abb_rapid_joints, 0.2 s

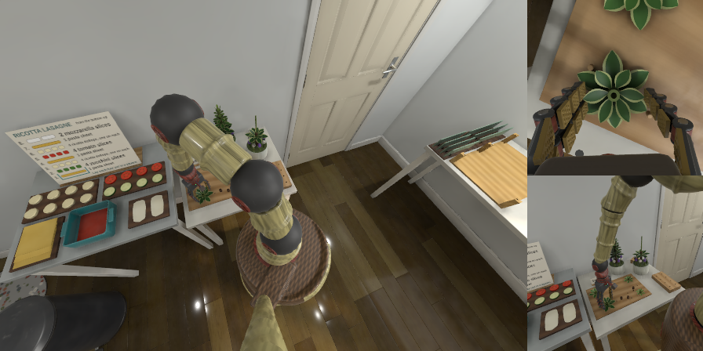R joints 4 22 42 93 0 23 3, 537 -38 41, 1 0 -100, -12 -99 0, 78. Torso joints 243. Base. Camera 14 134 959, 27 -43 -86, -84 -54 0
MoveAbsJ [4.4,21.7,41.8,93.4,0.2,22.6,2.5], vmax, fine, tool0;
g_MoveTo 78.4;
Set_torso [243.4];
Set_base [0.0,0.0,0.0];

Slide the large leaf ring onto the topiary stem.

MoveAbsJ [4.4,21.4,41.6,93.6,0.1,23.0,2.6], vmax, fine, tool0;
g_MoveTo 72.6;
